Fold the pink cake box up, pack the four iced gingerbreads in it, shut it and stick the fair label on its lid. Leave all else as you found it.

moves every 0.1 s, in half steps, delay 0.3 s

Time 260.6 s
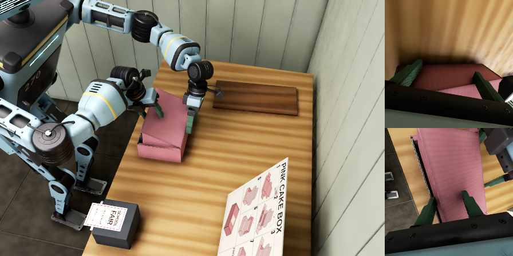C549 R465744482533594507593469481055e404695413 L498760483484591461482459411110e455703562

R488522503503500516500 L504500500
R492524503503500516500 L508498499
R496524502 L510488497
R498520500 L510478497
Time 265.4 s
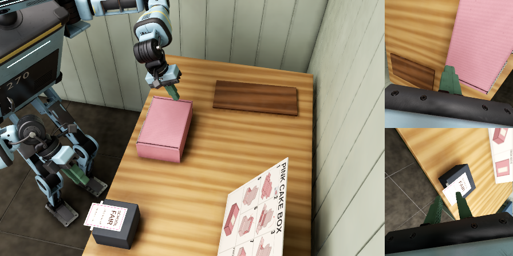C549 R417732405551583477574444463030e319691384 L486731492540591491411541519000e467680575

R472512474485484463500
R478510478488486471500
R483508483492490479500
R491504491495496488500
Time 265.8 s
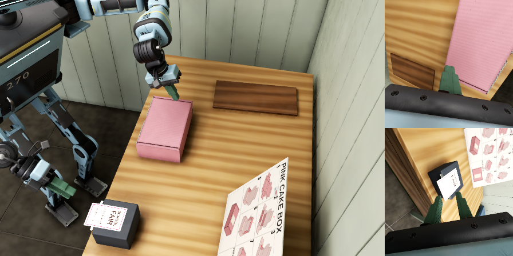C549 R410736397579558477555418482030e294697385 L486731492540591491411541519000e467680575

hold
R500500500500500500500
R500500500
hold
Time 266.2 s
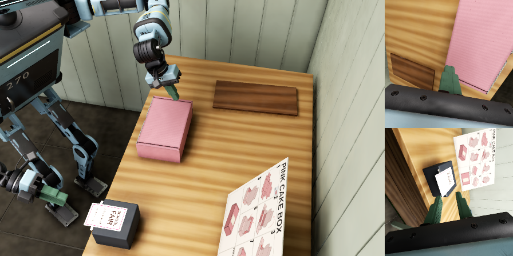C549 R406737394588542480541409491030e284699388 L486731492540591491411541519000e467680575

R502502500500500498500
R508514497497500490500
R514526497495500480500
R516534497494500474500
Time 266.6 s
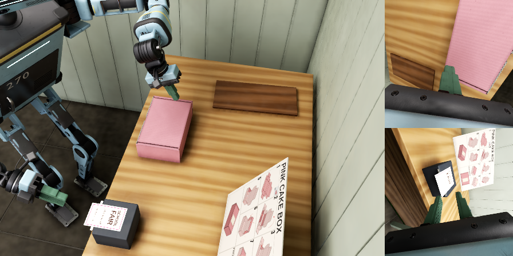C549 R406737394588542480541409491030e283699388 L486731492540591492411541519000e467680575

R516538497494500470500
R520540497494500470492e510572521
R532540496494500468500
R542534493494500472500e525598538
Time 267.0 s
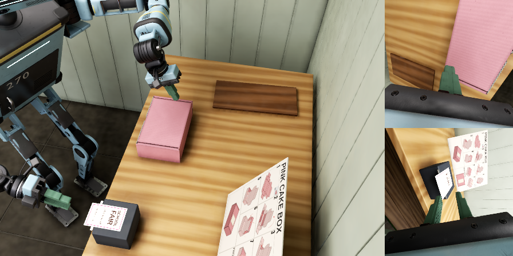C549 R408742393593530479529405494030e284706390 L486731492540591492411541519000e467680575

R541524491495500484500e530578532
R541510489
R535502491
R524500494
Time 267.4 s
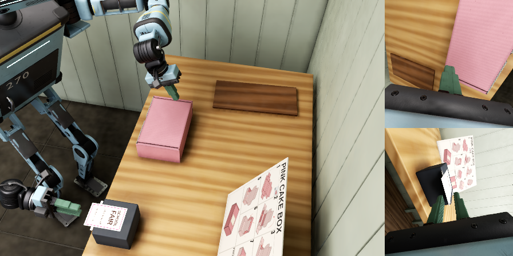C549 R415751393597508479508400498022e288725396 L486732492540591492411541519000e467680575

R512500497
R504500500500502500478
hold
hold
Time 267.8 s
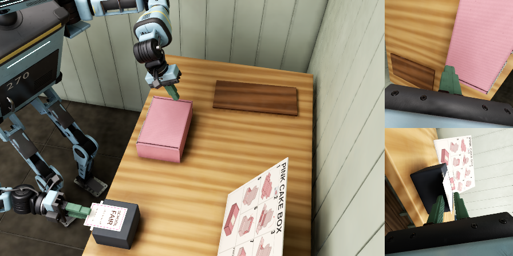C549 R422752391598506479505400499022e294731398 L486731492540591492411541519000e467680575

hold
hold
hold
R506478500
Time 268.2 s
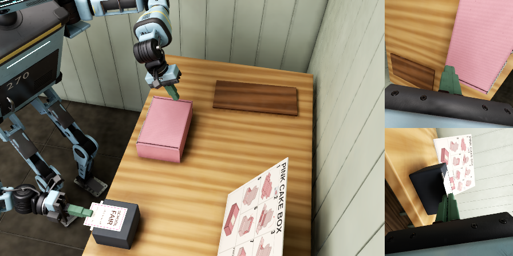C549 R423752391597505478505400499000e295731398 L486731492540591492411541519000e467680575

R514454497
R530432494
R540422495500498502500
R545422511502498506500
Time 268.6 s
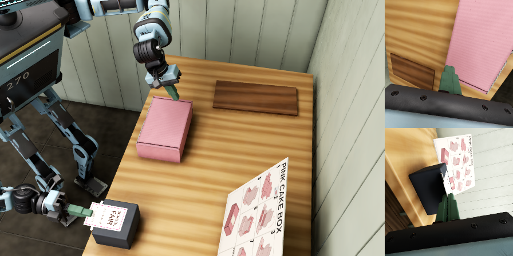C549 R423750391597506478505400499000e295730397 L486731492540591492411541519000e467681575

R545434533502500506500
R541462565500500506500e553472488
R537490590e558498500
R535502598500500504500
